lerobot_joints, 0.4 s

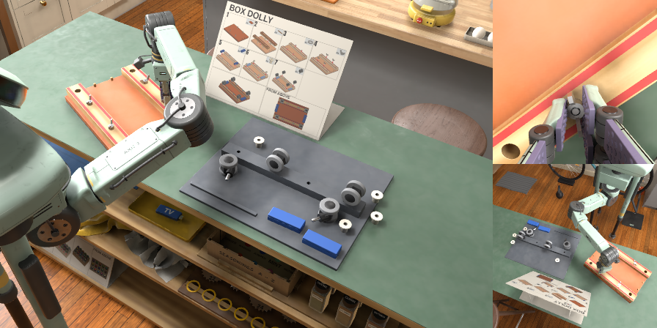R joints 24 108 -86 84 -72 95 -68, 750 195 949, 0 0 -100, 76 65 0, 13. Torso joints 618. Base. Camera -69 -778 1894, 56 45 -69, 65 -76 2
{"j1.pos": 23.9, "j2.pos": 108.2, "j3.pos": -86.2, "j4.pos": 84.5, "j5.pos": -72.1, "j6.pos": 95.1, "j7.pos": -68.2, "grip.pos": 11, "t1.pos": 617.9, "forward.pos": 0.0, "left.pos": 0.0, "turn_left.pos": 0.0}

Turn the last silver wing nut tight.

{"j1.pos": 24.2, "j2.pos": 110.9, "j3.pos": -88.9, "j4.pos": 84.6, "j5.pos": -69.3, "j6.pos": 92.8, "j7.pos": -13.6, "grip.pos": 0, "t1.pos": 616.4, "forward.pos": 0.0, "left.pos": -0.1, "turn_left.pos": 0.0}
